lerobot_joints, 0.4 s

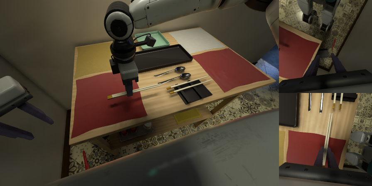R joints 112 22 -109 105 108 -75 -13, 408 -59 63, -1 0 -100, -100 0 1, 15. L joints 90 64 -76 131 -81 100 -78, 333 245 90, 0 0 -100, -56 83 0, 49. Torso joints 314. Base. Head -17 54. Camera 139 -21 423, 56 -17 -81, -30 -96 0
{"right_j1.pos": 112.2, "right_j2.pos": 21.7, "right_j3.pos": -109.5, "right_j4.pos": 104.5, "right_j5.pos": 108.2, "right_j6.pos": -75.1, "right_j7.pos": -13.3, "right_grip.pos": 12, "left_j1.pos": 89.7, "left_j2.pos": 63.8, "left_j3.pos": -76.2, "left_j4.pos": 131.2, "left_j5.pos": -81.3, "left_j6.pos": 100.3, "left_j7.pos": -78.0, "left_grip.pos": 38, "t1.pos": 314.0, "forward.pos": 0.0, "left.pos": 0.0, "turn_left.pos": 0.0, "pan.pos": -17.2, "tilt.pos": 54.3}

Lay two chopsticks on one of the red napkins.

{"right_j1.pos": 109.6, "right_j2.pos": 13.4, "right_j3.pos": -107.8, "right_j4.pos": 96.5, "right_j5.pos": 108.4, "right_j6.pos": -75.4, "right_j7.pos": -12.3, "right_grip.pos": 7, "left_j1.pos": 89.1, "left_j2.pos": 65.1, "left_j3.pos": -76.4, "left_j4.pos": 130.7, "left_j5.pos": -82.1, "left_j6.pos": 100.1, "left_j7.pos": -62.7, "left_grip.pos": 38, "t1.pos": 314.2, "forward.pos": -0.2, "left.pos": 0.0, "turn_left.pos": 0.0, "pan.pos": -17.2, "tilt.pos": 54.3}
